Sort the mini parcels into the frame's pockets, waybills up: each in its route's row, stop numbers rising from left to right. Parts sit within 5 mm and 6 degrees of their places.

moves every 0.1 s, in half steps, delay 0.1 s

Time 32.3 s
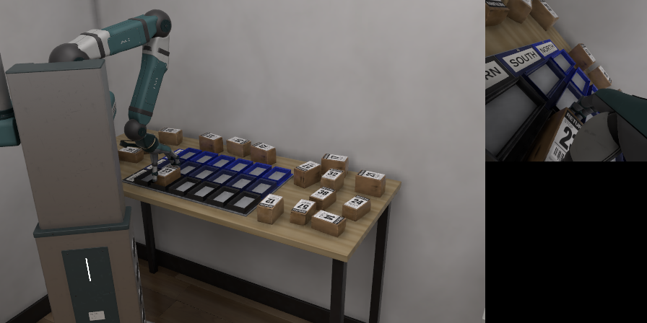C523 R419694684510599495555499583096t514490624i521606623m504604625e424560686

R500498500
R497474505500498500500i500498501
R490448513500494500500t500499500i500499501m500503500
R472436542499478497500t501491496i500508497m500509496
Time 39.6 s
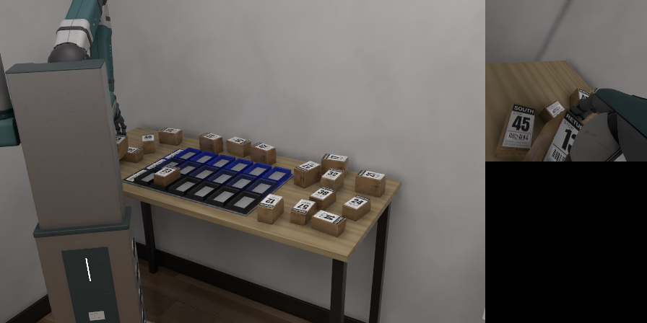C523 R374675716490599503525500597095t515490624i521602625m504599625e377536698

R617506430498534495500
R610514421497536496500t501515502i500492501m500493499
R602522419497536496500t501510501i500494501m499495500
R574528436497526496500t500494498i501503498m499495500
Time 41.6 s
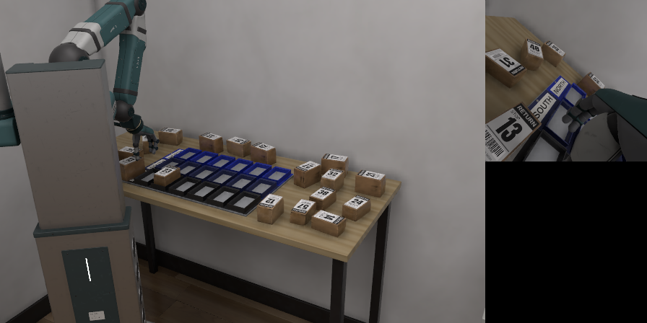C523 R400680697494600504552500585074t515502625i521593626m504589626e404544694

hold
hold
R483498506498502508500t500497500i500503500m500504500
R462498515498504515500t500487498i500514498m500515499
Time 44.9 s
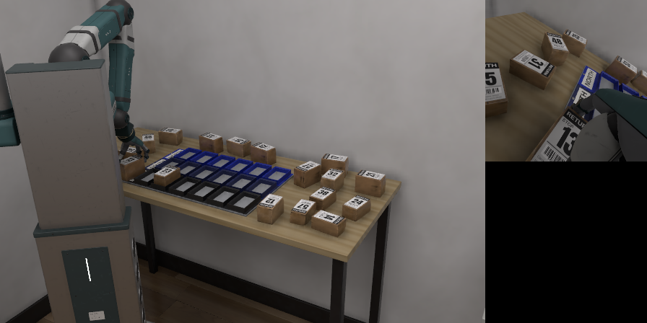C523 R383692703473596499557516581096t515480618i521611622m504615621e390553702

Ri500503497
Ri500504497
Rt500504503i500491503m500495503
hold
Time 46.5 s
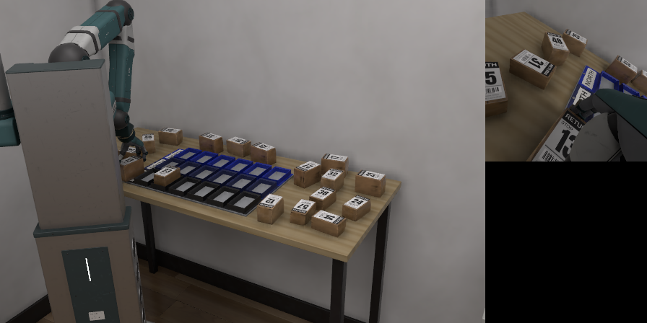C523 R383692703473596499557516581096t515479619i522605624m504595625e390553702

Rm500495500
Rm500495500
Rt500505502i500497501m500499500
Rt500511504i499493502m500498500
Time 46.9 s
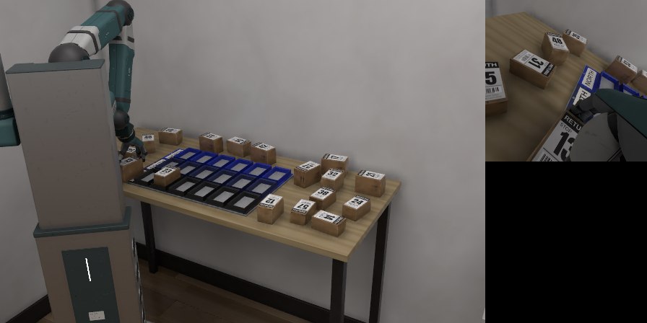C523 R383692703474596499557516581096t515479619i522605625m504591625e390553702

Rt500516505i499490503m500496500
R500500500m500493499
Rt498512503i500493502m500488499
hold
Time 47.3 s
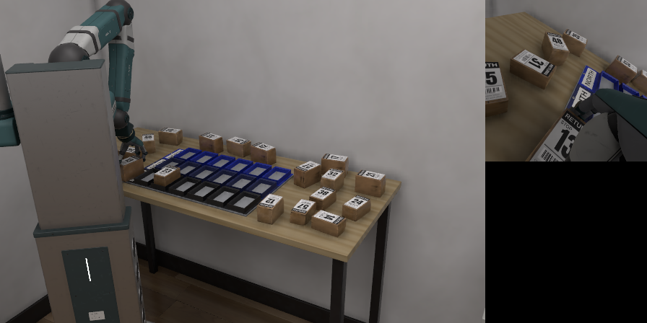C523 R383692703473596499557517581096t516485621i521599626m504594625e390552702

hold
hold
Rt497519503i500489502m501485499
R502500501t497520503i500487502
R503486499t497520503m501484499
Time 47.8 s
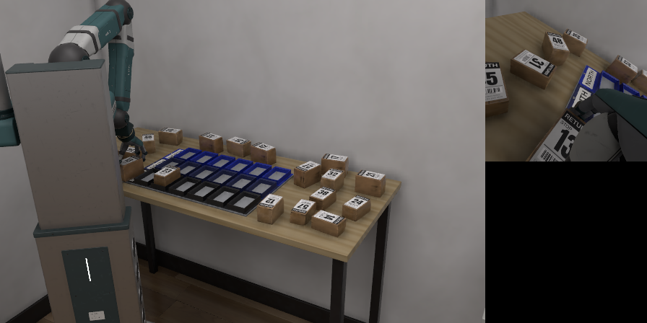C523 R383692703473596499557517580095t516486622i521597627m504594625e390552702

R503472499t497520503
R503462499
R503460499
R512458495502498497500t497518502
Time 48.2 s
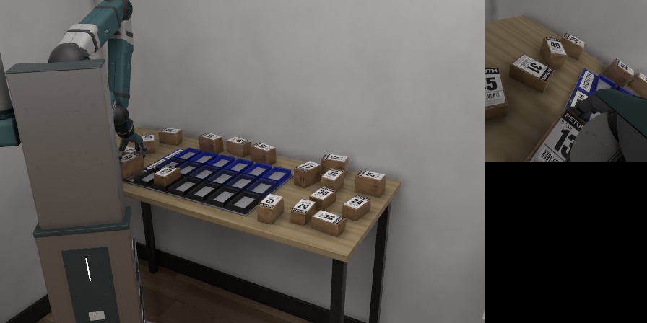C523 R383686703474596499557516581095t516487622i521597627m504595625e390545700

R526458489505496491500
R556472474506494481500
R578492463507490472500
R570516465506492473500
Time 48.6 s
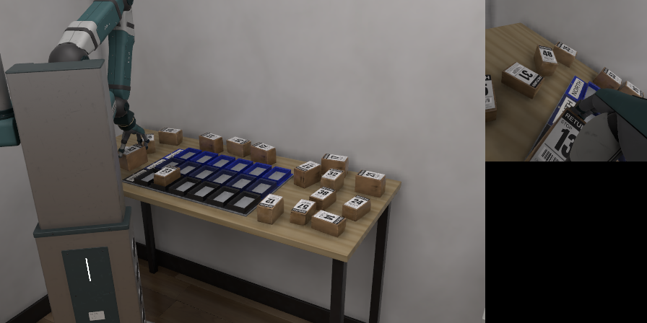C523 R391679700483599502555508583094t516488622i521598626m504596625e398542695

R547530478503496481500t497516502i499486502m500481498
R522526489500498491500
hold
hold
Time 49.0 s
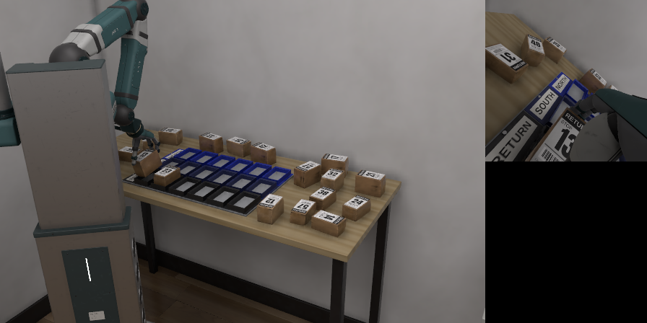C523 R400684696494600503553500585094t516487622i521598626m504596625e405549695

hold
R503502504489496503500
R502504508478492506500
R503502511474490506500
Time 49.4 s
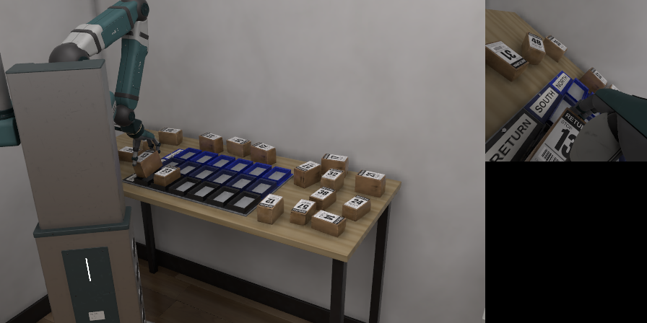C523 R400684696493600498551505586094t516487622i521598626m504596625e404545694

R503502511476492507500
R503512506484494505500t497515502m501481499
R501524503
R500530500
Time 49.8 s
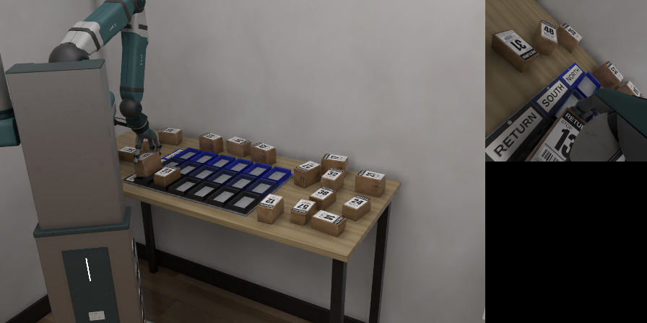C523 R401686697489598484546519586094t516487622i521598626m504596625e404543694

R500528500
R504520497500502500500
R506510497
R508506493500504500500
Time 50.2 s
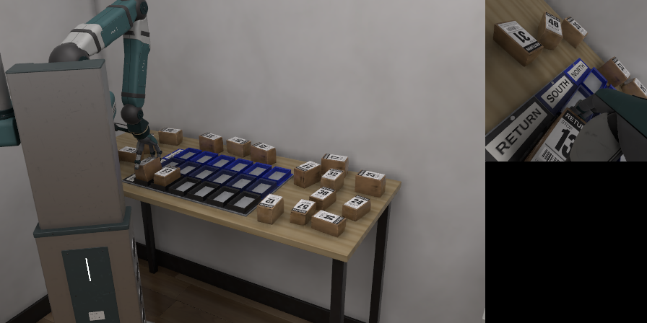C523 R401691697489598484547520586094t514487622i521597626m505596625e405547695

R508508493t498510502i500490502m500486500
Rt500504501i500497501m500495500
R505504496t501499500i500501500m499501500
Rt501498500i500503500m499503500
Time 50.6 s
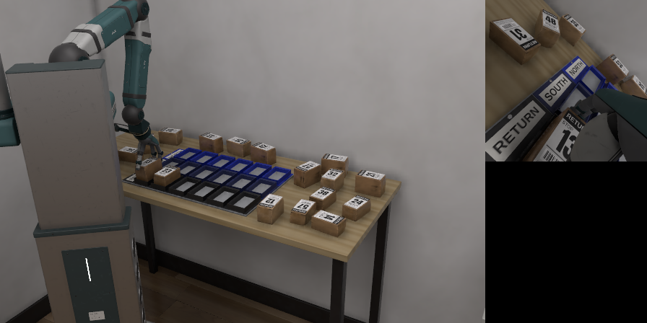C523 R402691697489598484548519586096t513485622i521599626m506596626e406548695

Rt501497499i500504499m499505500
R502500497t502500500i500507497m500510499
Rt502503501i500508496
Rt501504502i500507497
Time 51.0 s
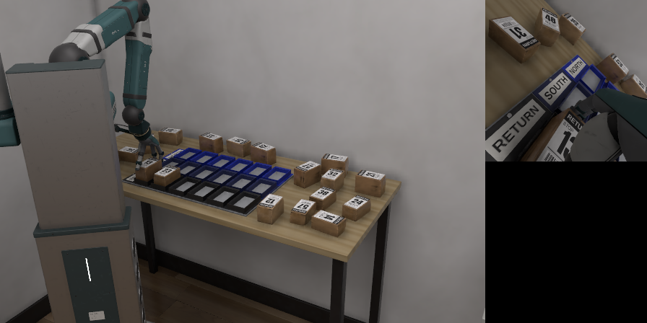C523 R402692696489598484548519585096t515482621i521604625m505604625e406548694

Rt500504502i500506497
Rt500504502i500504498m499500500
R501496503t500504501i500505497
R501474510t500504501i501505497
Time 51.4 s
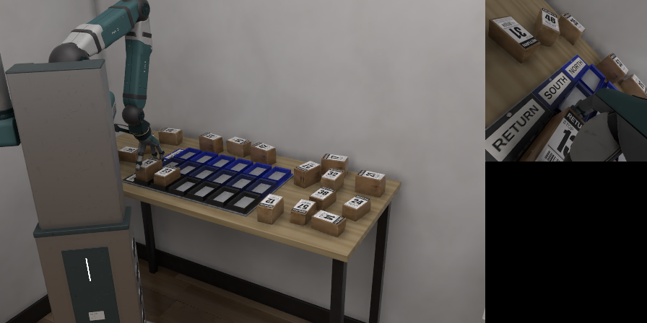C523 R402691696489598484548520585096t515485622i521606624m504607625e406548694

R503452524500498500500i501500500m500495500
R506452567499494502500t500501501i500499501m500489501
R510470611498492503500m500488500
R512486639495492504500t500513503i500493502m500498501
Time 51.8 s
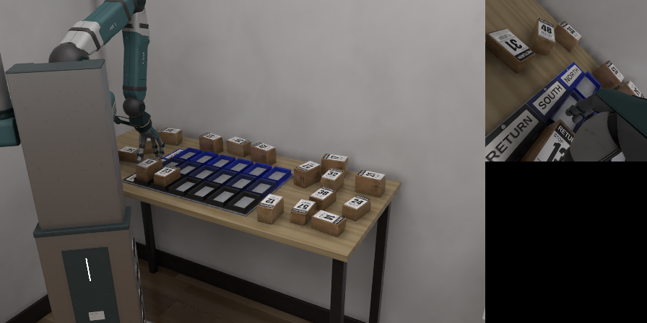C523 R403684705489598483546520587096t515488623i521605625m504599625e401538692

R512494644495492504500t500507501i500498501m500497500
R512496644498494503500t500506501i500493501
R512498644499496502500i500496500
R513498642498496503500
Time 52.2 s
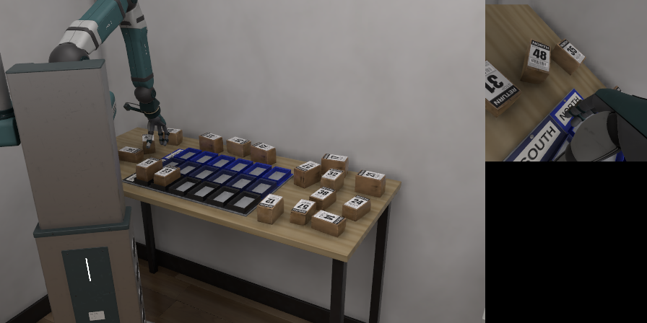C523 R406682735487597480541524588085t515496625i521598626m504594625e396541696

R512500644i500498499
R513500642499498502500t500500499i500497500
R511500641499500502500t500502499i500498500
R512504639499500502500t500503500i500497500m500498500
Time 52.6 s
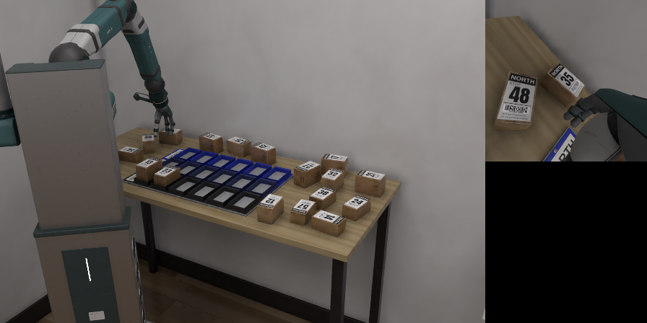C523 R408682764485596477538527588082t515498625i521594626m504594625e393554702

R512508635499500502500i500499500m501500500
R510516611499500502500m500501500
R508522580i500501500m500501500
R506518542
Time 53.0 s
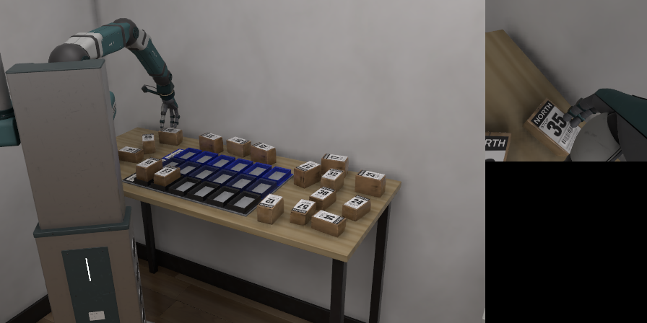C523 R410684789483595474538530588078t515500625i521593626m504594625e392578705

R503508515
hold
hold
hold
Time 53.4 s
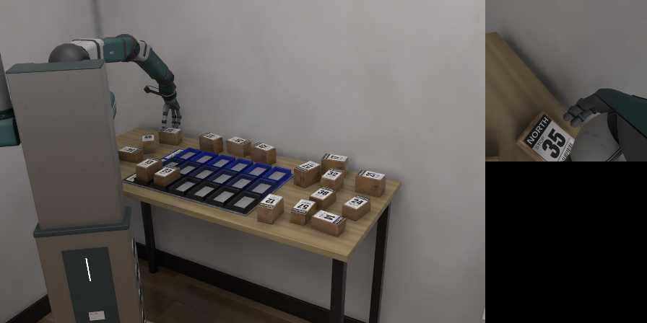C523 R411686792483595475538529588078t515500625i521593626m504594625e392582705

R500504500
R500508500
R500512500
R499512502
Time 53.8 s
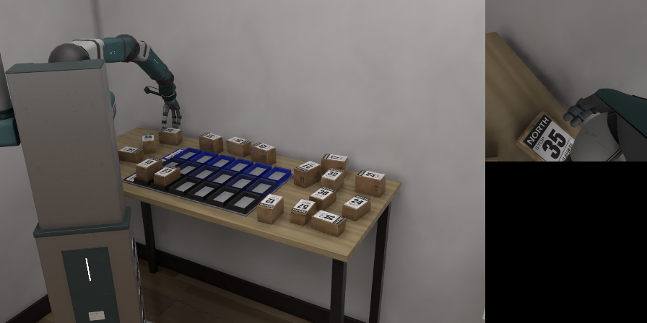C523 R411687792483595475538529588078t515500625i521593626m504594625e392584705

R499512502
R498512499
R500510500
R500510500t500503500i500496500m500495500
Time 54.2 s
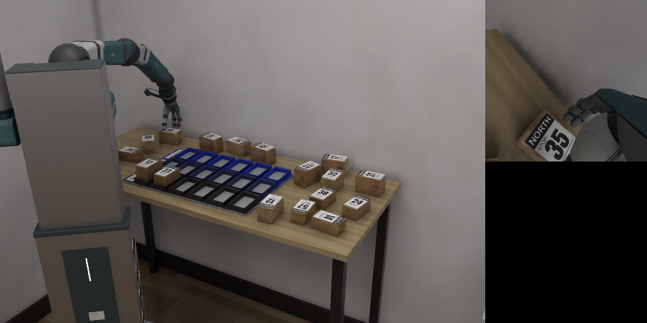C523 R411690792483595476538529588078t515500625i521593626m504594625e391587705

R500512500
R500512500i500496500m500495500
R500512500t500503500i500496500m500495500
R500512500i500496500m500495500
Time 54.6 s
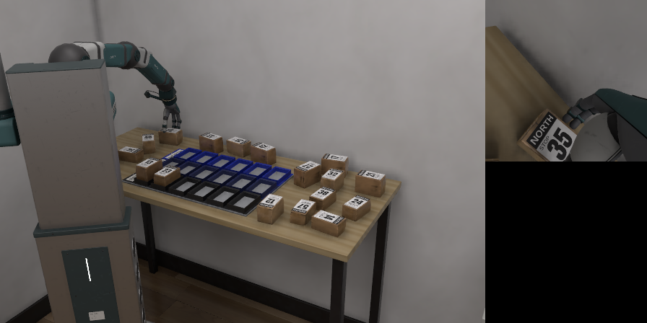C523 R411692792483596476538529588071t515503625i521589626m504589625e391590704

R500512500i500496500m500495500
R500510500t500503500i500496500m500495500
R500510500i500496500m500495500
R500512500i500496500m500495500
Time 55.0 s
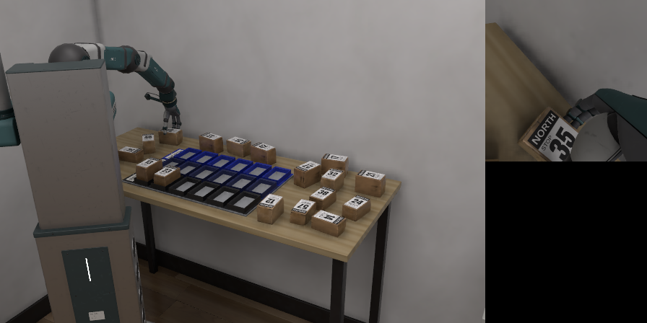C523 R411694792483596476538529588062t515506625i521584626m504582625e391593704

Rt500503500i500495500m499500500
Ri500495500m500502500
Rt500503500i500495500
Rt500502500i500498500m500498500
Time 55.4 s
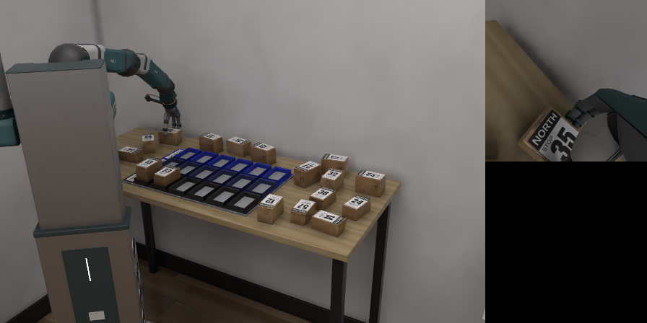C523 R411695792483596476538529588057t515508625i521579626m504582625e391595703

Rt500508499i500495499m500495499
Rt500514499i500491499m500494499
R500500500500502500500t501515499i500490498m500495499
R501504498503518506500t501516498i500487498m500493499
R504506497507538513500
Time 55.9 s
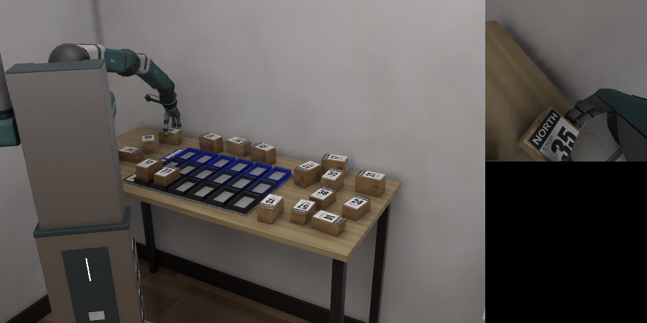C523 R411696793482596476539529587053t515510624i521578625m504579625e391594703

R506506494511554517500m500493499
R507506492513558521500t502517499i499489499
R506504490516560520500
R506506490518558521500
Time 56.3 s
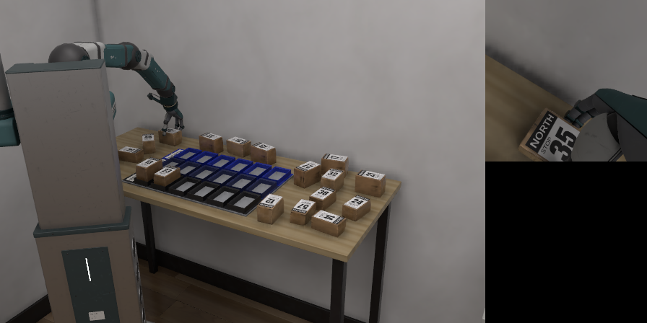C523 R411696793465594495565528571053t514509624i521576625m504578625e393586704

R504506489524556523500
R501508489530556521500
R500508488532550520500
R500508488532544520500t503514500i500493499m500495500
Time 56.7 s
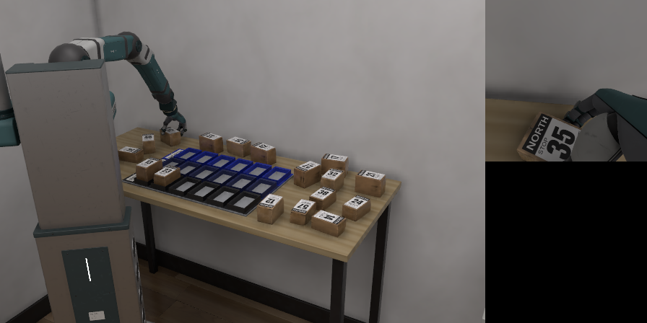C523 R412696792456586527584528547053t514509624i521575626m504578625e394579705

R499506490522528514500t501505500i500498500m500498500
R498504495510512508500t500499500i500501500m500501500
R498502499t499497500i500504500m500503500
R498500499t500496500i500505500m500504500
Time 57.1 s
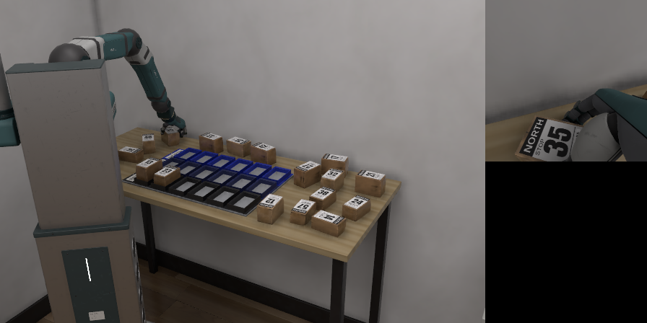C523 R412696791456578545589529536056t514507624i521576626m505580625e394578705

Rt500490500i500516500m500513500
R499498502500500500500t501490500m500511500
Rt501498500
Ri500502499
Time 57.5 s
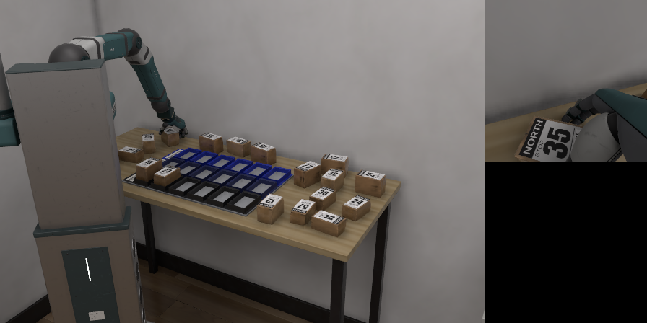C523 R412696792456578545589529536080t515497624i522592626m504592625e394578705

R500496500
R500480500500490491500t500502500
R499460502497476480500t500495500i500506500m500505500
R498456503496456466500t500485497i500517497m500517498
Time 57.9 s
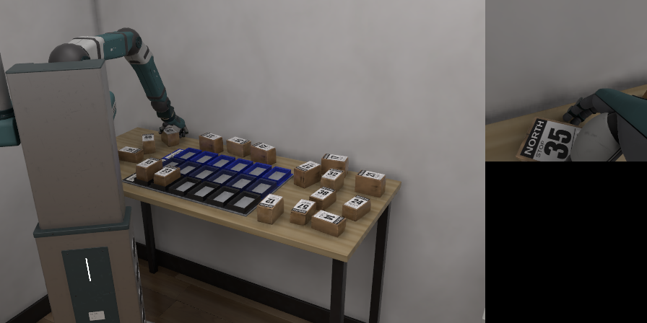C523 R412693792457579543588526541077t515501625i522592625m504593625e394574705

R495464504494442453500t500481494i500519494m500520496
R494478503493434446500i500513495
R493486505492434445500
R491490504493434443500t500497499
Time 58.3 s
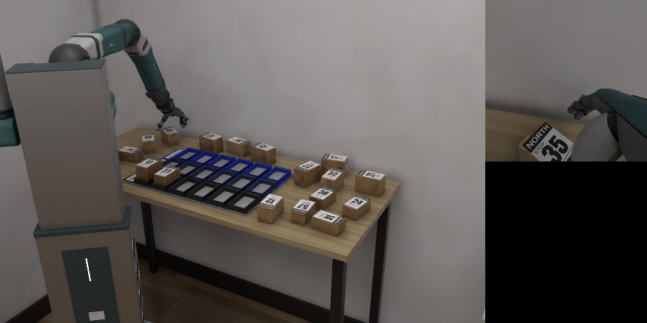C523 R412687791472593524569501573096t515482619i522612620m504613621e393569705

R489494503493434443500
R488498500494436442500
R489500499494436442500
R489502499494438440500
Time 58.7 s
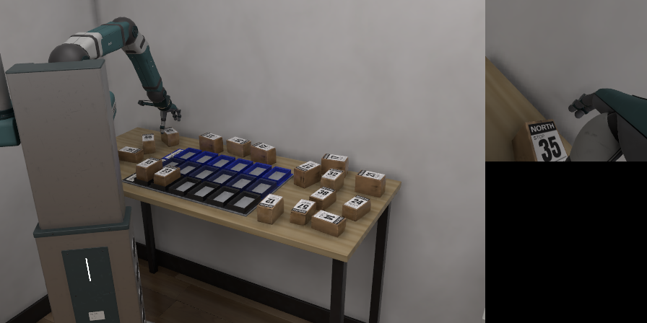C523 R411687791504599514526486596096t515480619i522613620m504614621e391568705

R489504499494438440500
R490508497494440437500
R493510496494442440500
R495512497495452447500
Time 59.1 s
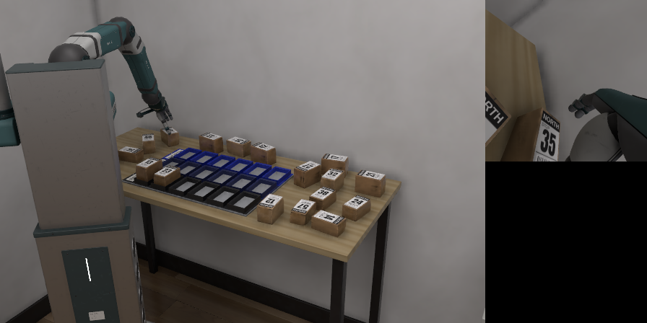C523 R410687791540590520476489597096t515480619i522613620m504614621e388569706

R495514497497464460500
R497510498499480477500
hold
hold
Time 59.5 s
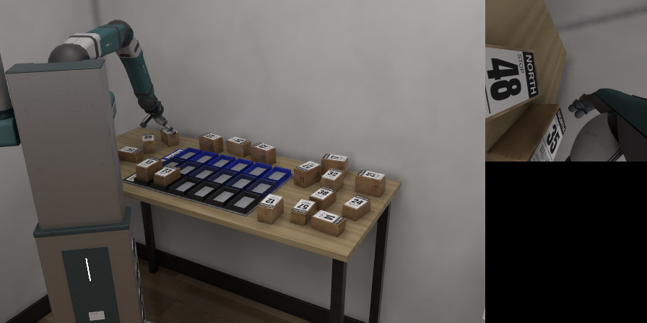C523 R410689791555578529454499589096t515480619i522613620m504614621e387571706

hold
R501504498
R500510500t500504502i500497502m500495503
R500512500t500506503
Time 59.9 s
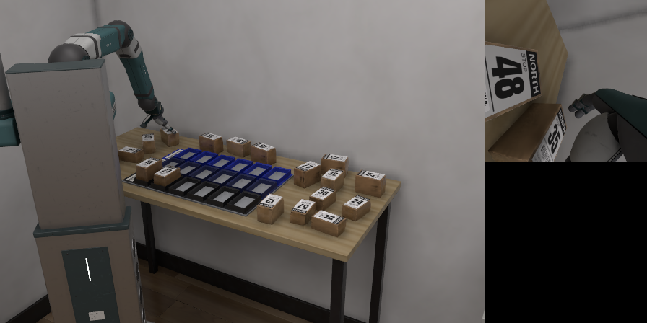C523 R410690791555578529455499589096t515481619i522612620m504613622e387572706

R500512500i500496502m500495503
R500510500t500504503i500496503m500495502
R500512500t500503501m500495501
R500512500t500505502i500496502m500495501
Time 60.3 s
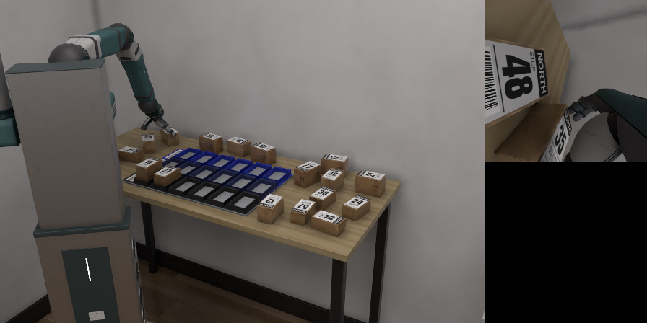C523 R410692791555578529455499589096t515486622i522608623m504606625e387574706

R500512500t500507502i500495502m500494500
R500512500t500509502i499500500m500495500
R501514498498500499500t500501501m500495500
R501514498t501502501i500494502
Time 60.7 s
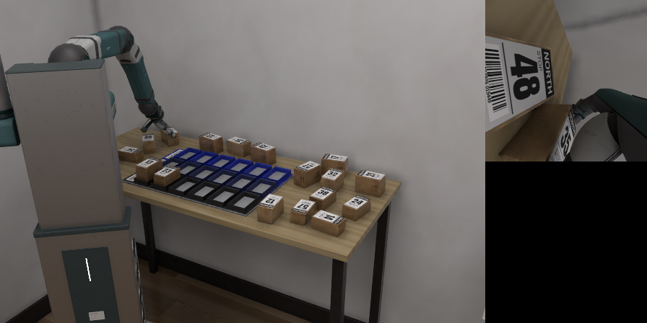C523 R410694791555578529455499589096t514491624i520608623m504601625e387576706

Rt502509503i501489504m500495501
Rt503518504i501486504m500494500
R502510497t503521504
Rt503519504
Rm500494500
hold
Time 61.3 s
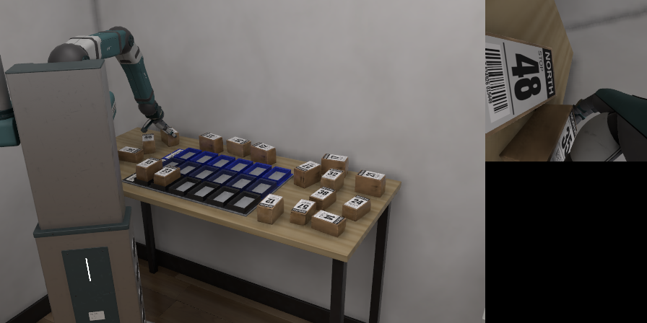C523 R410694791555578529455499589096t513491624i520604625m504599625e387576706

R503510499494508510500
R503510502488520525500
R507508504485532535500
R509508505485538540500t506517504i501490503m500494501
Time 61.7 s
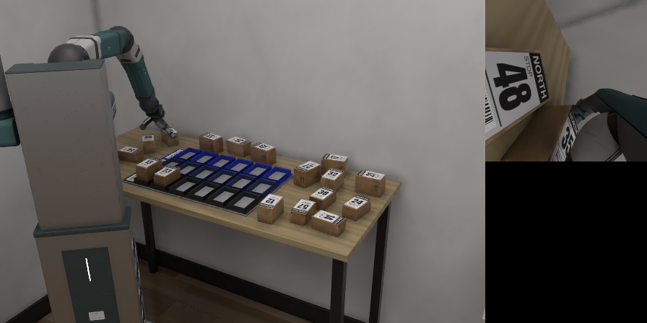C523 R410694792546587518465499594096t512490623i521604625m504600625e387576706

R511506504487542541500
R511506501491544541500
R509506500495546538500
R506504501498544536500
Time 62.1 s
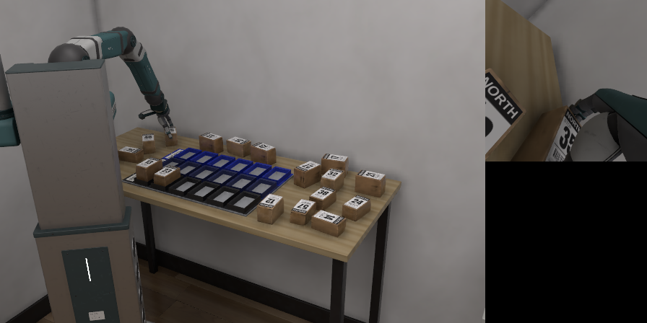C523 R410695792523597502495500600096t513489623i523604625m504600625e389577706

R504500500500532525500t507519504i498490502
R503494499
R504472497
R505442496500502500500t501519504i498490503m500496500
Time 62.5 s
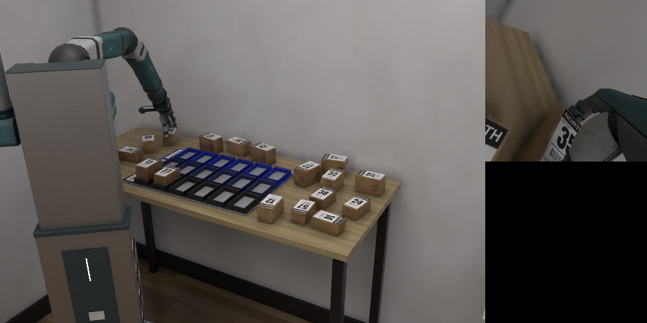C523 R411693792512599499509500600096t518488623i521604625m504598626e390575706

R521416479500504500500
R540404456501506498500t497519504i500491502m500497500
R566418431500510496500
R583442411498512495500
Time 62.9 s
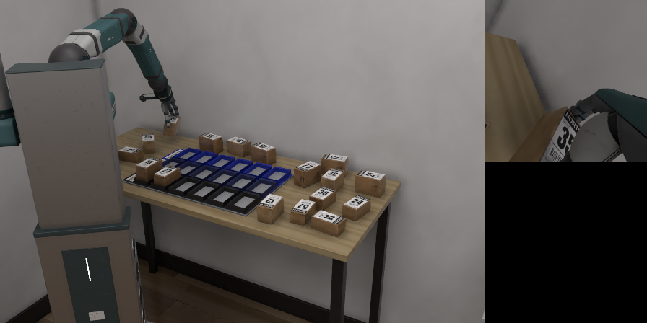C523 R418675784514599499513499599096t516488623i521604625m504598626e394555702

R594470401497514496500
R597488398498516495500
R600498398498516495500
R601500396497516494500
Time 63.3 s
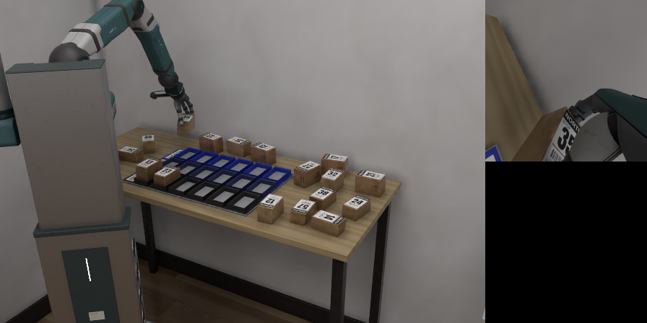C523 R437672764517598497524499597096t515488623i521604625m504598626e404545694

R601498396496518495500
R601500396497518494500
R601500396497518494500
R600500393497520494500
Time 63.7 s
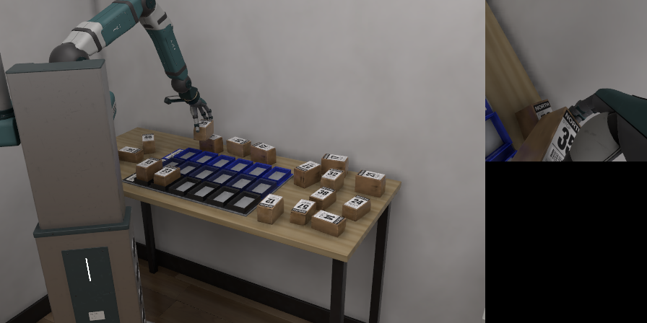C523 R457672743520598493536499593096t515488623i521604625m504598626e415541686

R602502394497520494500t500521504i499492502m501496500
R599508395496520495500
R597522398496520495500
R592540405497520496500
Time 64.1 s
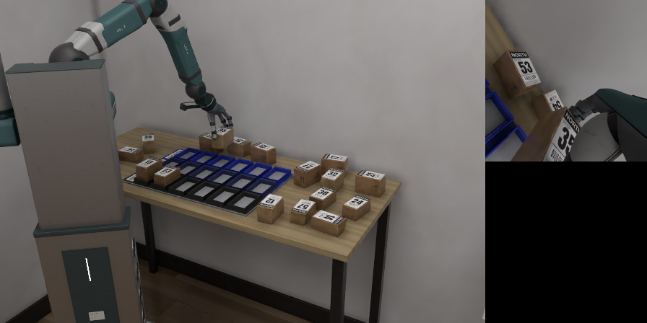C523 R477674722522597488549500587096t515489623i521604625m504598626e426542676

R570556427497514496500
R543562455497508496500
R519546478
hold
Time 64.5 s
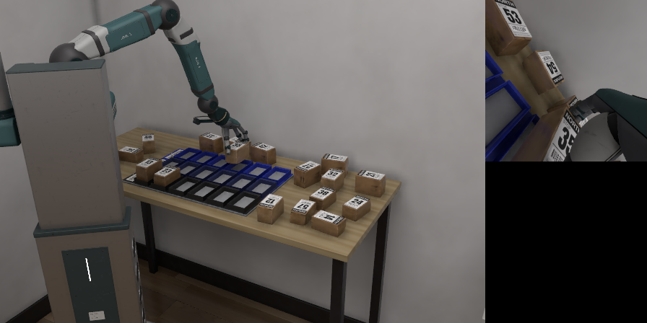C523 R487685712523596485555500584096t515489623i521604625m504598626e434552672

hold
hold
R502506501502502501500
R503514504501504503500
